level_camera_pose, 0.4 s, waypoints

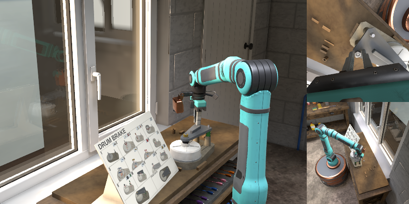R 223 689 1816, 0 100 1, 22 0 -97, 24. Base. Camera 1564, 0 31 95, 100 -1 0
R556672704500600501522500403024 B500500500

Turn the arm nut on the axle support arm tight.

R556672704500600500587500450000
